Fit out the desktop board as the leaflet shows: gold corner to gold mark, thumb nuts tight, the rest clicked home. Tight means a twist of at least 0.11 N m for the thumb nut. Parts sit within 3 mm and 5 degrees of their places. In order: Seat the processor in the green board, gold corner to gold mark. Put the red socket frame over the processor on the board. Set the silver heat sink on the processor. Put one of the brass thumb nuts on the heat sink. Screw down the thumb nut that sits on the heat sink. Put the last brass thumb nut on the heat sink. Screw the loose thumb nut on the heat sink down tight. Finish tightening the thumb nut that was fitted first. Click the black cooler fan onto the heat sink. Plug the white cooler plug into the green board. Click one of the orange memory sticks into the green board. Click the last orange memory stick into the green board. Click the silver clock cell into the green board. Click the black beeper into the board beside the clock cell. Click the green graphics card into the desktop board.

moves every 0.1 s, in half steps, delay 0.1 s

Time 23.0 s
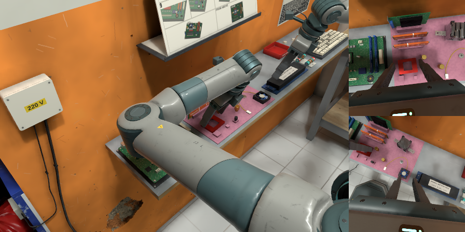C542 R594644467471594518553500585039e696593461 L532667433475593525570500571083e485610362

L500516498
hold
L500500496500500500500
hold
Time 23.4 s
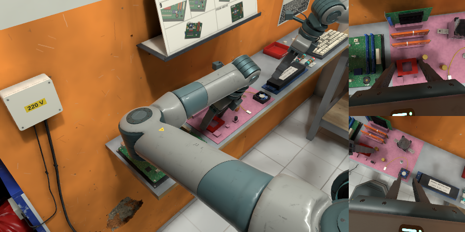C542 R594644467471594518553500585039e696593461 L532671434475593525570500571083e485613361

hold
L498498498500500500479
hold
hold
hold
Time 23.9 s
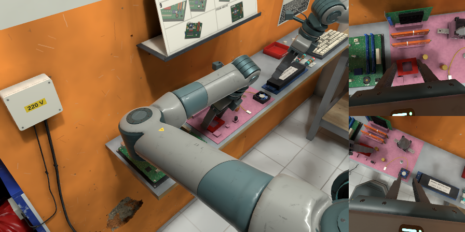C542 R594644467471594518553500585039e696593461 L532671434475593525570500571070e485613361

L500492498
L500480498
L498466496500506500500
L493456491500518500500
L481454485500532500500
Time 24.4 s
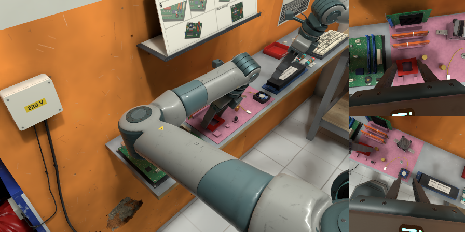C542 R594644467471594518553500585039e696593461 L532668434475593525571500571070e485611362

L470454478500540500500
L458460473500544500500
L452468468500546500500
L448480466500546500500
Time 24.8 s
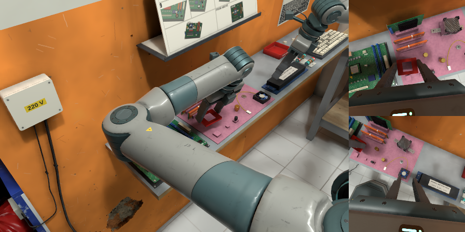C542 R594644466471594518553500585039e696593461 L528660431481593530584500554070e477606355

L446488464500546500500e442484422
L444494464500546500500
L444498464500546500500
L444498464500546498500
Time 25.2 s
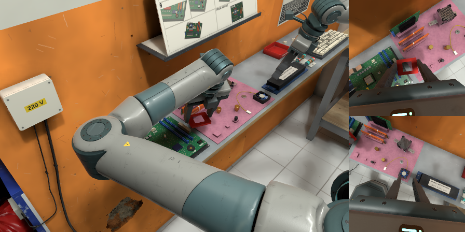C542 R594644467471594518553500585039e697593461 L518658425490593535596500527070e467603341

L446498464500546498500
L444498464500546500500
L445500462500546500500
L445498462500546500500
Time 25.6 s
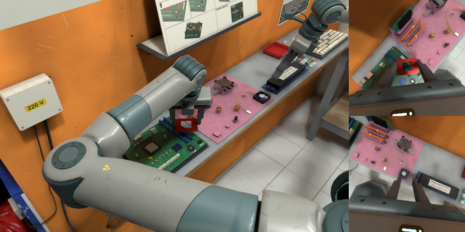C542 R594644466471594518553500585039e697593461 L509658419501593536600500499070e459602326

L444498464500546500500
L444498464500546500500
L444498464500546500500
L444498464500546500500
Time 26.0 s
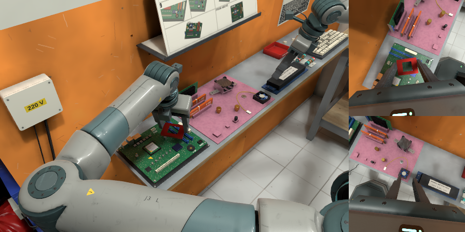C542 R594644466471594518553500585039e697593461 L499658413511593534596500471070e455602313

L444498464500546500500
L446502464500546500500
L450510466500546500500
L460522471500542502500
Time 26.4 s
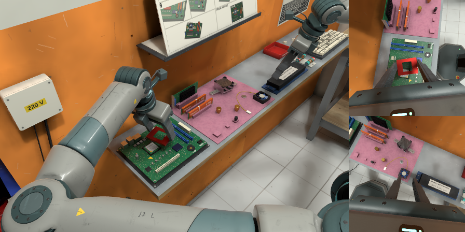C542 R594644466471594518553500585039e697593461 L490658407519593530586499448070e453603305

L475534482500534502500
L489532491500522502500
L496520496
hold
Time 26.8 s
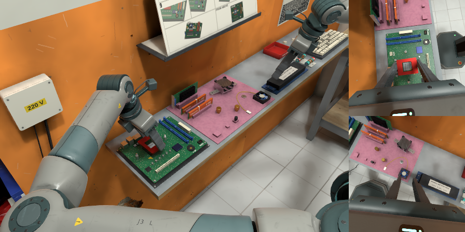C542 R594644466471594518553500585039e697593461 L483663403526593524570500428070e453605302

hold
L500498498502500500500
hold
hold
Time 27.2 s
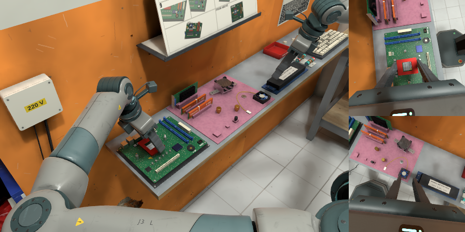C542 R594644466471594518553500585039e697593461 L483664403526594524569500427070e453606302

L500506498500502498500
L500512498
L500518498
L500518498
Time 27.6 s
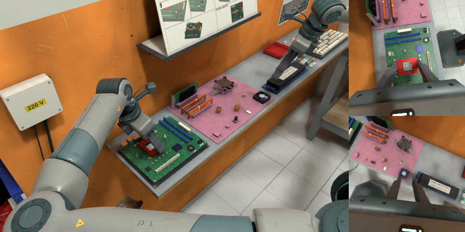C542 R594644466471594518553500585039e697593461 L483665403527593524568500427070e453607302

hold
hold
hold
L502504498
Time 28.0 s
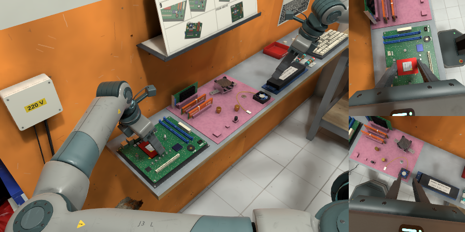C542 R594644466471594518553500585039e697593461 L483667403527593524568499427070e453608302

hold
R500498498500500500528 L502504498502500500510
L502504498502500500508
hold
hold
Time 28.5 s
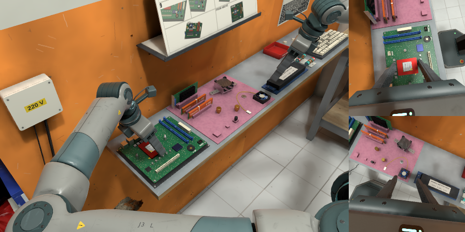C542 R594644466471594518553500585067e697593461 L483668403527593525568500427078e453608302

R496500498500502502500 L500498498
R476508500504506504500 L500480498e499486508
R450520500507514509500 L500460496e498476506
R422534500513520513500 L499448490500490500500e495470492
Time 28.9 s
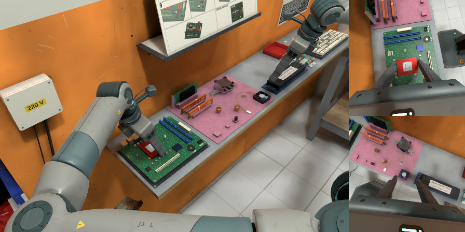C542 R591645467470593520554500584067e696594462 L483666403527593525568500427078e453607302

R404542503517524515500 L497450480500478500500
R393542510519526517500e391542538 L496452470500466498500
R390538518519528517500e389542536 L495450464502460498500
R395530535519528519500 L493450459502456498500
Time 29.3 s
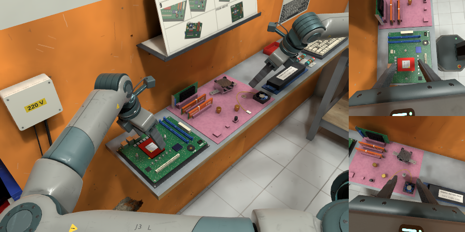C542 R577651468467589531565498576067e681600468 L483659401524593528576500435078e452602298

R400522551519530519500 L493450459502456500500
R407510567519530519500 L493450459502456500500
R416506574519528517500 L491450457502456500500
R437512566515522515500 L489456455500456498500
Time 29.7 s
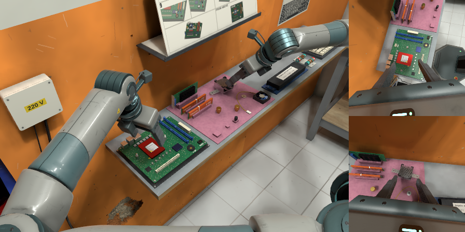C542 R556656477464580548579499561067e663607472 L481649393514593535592501461078e451598289

R461520545511516511500e462522501 L485458453500456498500
R482516525e480516499 L482464451500456498500
Re490506499 L480468450502458500500
L474472448502458500500
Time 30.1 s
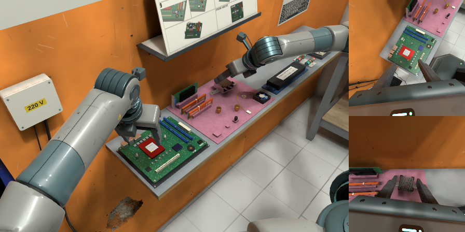C542 R549659485464575556584500554067e655611472 L478642385505592538599500487078e451594280

R502500500502500500500 L472480448500458500500
L468486448500456500500
L466492449500456500500
L464494449502456500500
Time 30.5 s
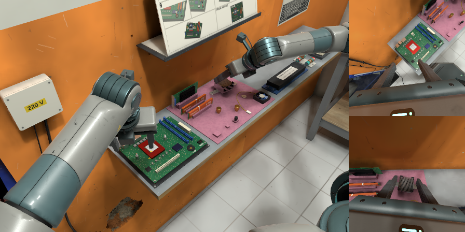C542 R549659485464574556584500554067e655612472 L473639376494592539599500514078e451592271

L464496449502456500500e505494456
L462500449502456500500e509492459
L463504451500458500500
L469512458500464500500
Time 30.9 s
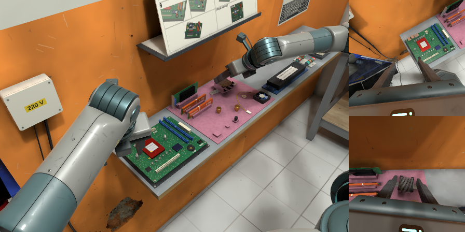C542 R549659485464574556584500554067e655612472 L466638367484591537592500540078e453591262

L478518466500472500500
L487516479500484500500
hold
hold
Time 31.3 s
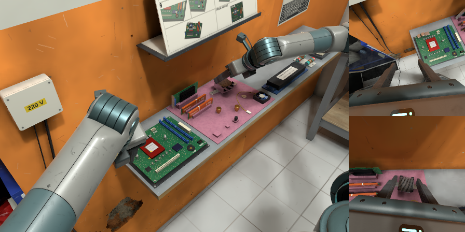C542 R549659485464574556584500554067e655612472 L462641361479591535584499554078e454591257

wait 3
L504498500
R504498500 L504498502
hold
hold
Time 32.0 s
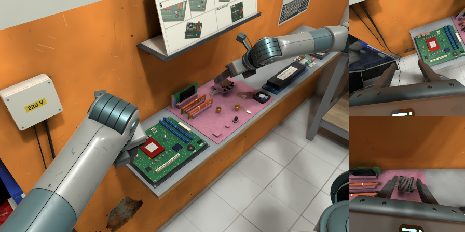C542 R549659485464574557584500554067e655612472 L462641362479591534584499554078e454591257

hold
hold
R500510498
R500524498
R500534498
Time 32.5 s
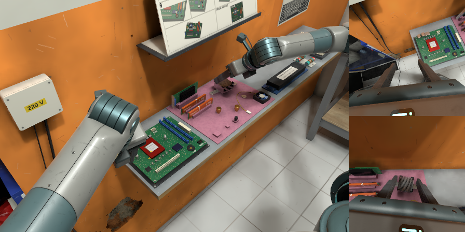C542 R549660485464574556584500554067e655612472 L462641362479591534584499554078e454591258

R502532498
R502522498
hold
hold
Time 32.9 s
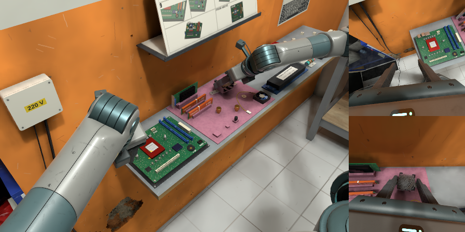C542 R549666485464574556584500554067e655615471 L462641362479591534584499554078e454591257

hold
R500498500500500500479
hold
hold
hold
